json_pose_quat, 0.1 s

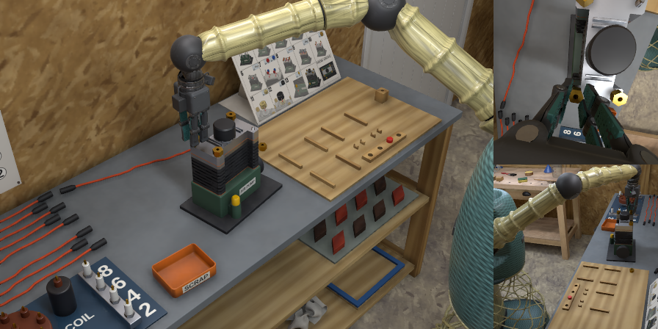R 857 103 243, 1 -1 -100, -93 37 -1, 22. Camera 92 1217 1197, 38 -69 -62, -88 -48 -1
{"arm": {"position": [0.857, 0.103, 0.243], "rotation": [0.000, -0.559, 0.829, -0.005], "gripper": 0.022}}

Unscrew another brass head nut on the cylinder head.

{"arm": {"position": [0.857, 0.104, 0.241], "rotation": [-0.003, -0.737, 0.675, 0.000], "gripper": 0.000}}
